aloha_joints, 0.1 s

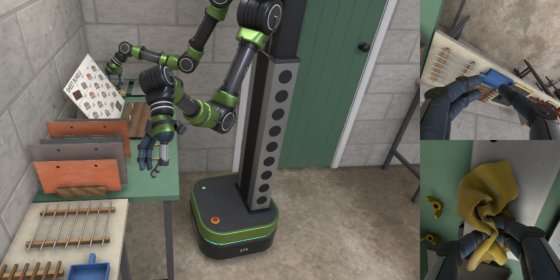R joints 27 19 82 28 -63 140, 620 -433 832, 10 2 -99, -98 -15 -11, 0, tips 0 -5 144, 12 8 145, -12 8 146. L joints 34 25 111 -41 -100 -113, 505 594 1057, 31 24 -92, -40 91 10, 24, tips 0 21 146, 12 -20 146, -12 -20 146. Torso joints 622. Base. Camera 536 1246 1583, -23 -80 -56, -97 25 5
[0.589, 0.431, 1.933, -0.716, -1.740, -1.976, 0.19, 0.000, 0.021, 0.146, 0.012, -0.020, 0.146, -0.012, -0.020, 0.146, 0.472, 0.328, 1.428, 0.489, -1.106, 2.448, 0.00, 0.000, -0.005, 0.144, 0.012, 0.008, 0.145, -0.012, 0.008, 0.146, 0.622, 0.000, 0.000, 0.000]

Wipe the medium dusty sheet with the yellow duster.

[0.588, 0.433, 1.932, -0.716, -1.741, -1.976, 0.19, 0.000, 0.021, 0.146, 0.012, -0.020, 0.147, -0.012, -0.020, 0.147, 0.472, 0.325, 1.421, 0.494, -1.102, 2.446, 0.00, 0.000, 0.027, 0.122, 0.012, -0.016, 0.132, -0.012, -0.019, 0.131, 0.621, 0.000, 0.000, 0.000]
